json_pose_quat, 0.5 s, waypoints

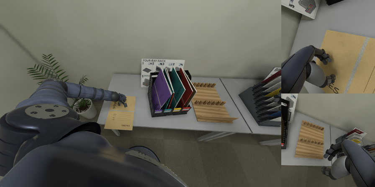R 513 -382 1247, -9 0 -100, 99 -5 -9, 22, tips 15 28 124, 23 65 125, 6 65 125, -10 40 66, -22 39 60. L 426 381 805, -18 24 -95, -97 12 22, 36, tips 15 -24 124, 24 -74 125, 6 -75 125, -10 -41 66, -21 -39 59. Base. Head 26 54. Camera 116 31 1565, 52 25 -81, 43 -90 0
{"right": {"position": [0.513, -0.382, 1.247], "rotation": [0.029, -0.725, -0.687, 0.032], "gripper": 0.022, "thumb": [0.015, 0.028, 0.124], "index": [0.023, 0.065, 0.125], "middle": [0.006, 0.065, 0.125], "ring": [-0.010, 0.040, 0.066], "little": [-0.022, 0.039, 0.060]}, "left": {"position": [0.426, 0.381, 0.805], "rotation": [0.008, -0.644, 0.750, 0.153], "gripper": 0.036, "thumb": [0.015, -0.024, 0.124], "index": [0.024, -0.074, 0.125], "middle": [0.006, -0.075, 0.125], "ring": [-0.010, -0.041, 0.066], "little": [-0.021, -0.039, 0.059]}, "base": [0.000, 0.000, 0.000], "head": [0.449, 0.950]}

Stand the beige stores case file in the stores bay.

{"right": {"little": [-0.021, 0.039, 0.059]}, "left": {"position": [0.347, 0.345, 0.810], "rotation": [0.075, -0.414, 0.860, 0.289], "gripper": 0.009, "thumb": [0.016, -0.036, 0.122], "index": [0.023, -0.064, 0.124], "middle": [0.006, -0.065, 0.124], "ring": [-0.010, -0.041, 0.064], "little": [-0.021, -0.040, 0.058]}, "head": [0.451, 0.951]}
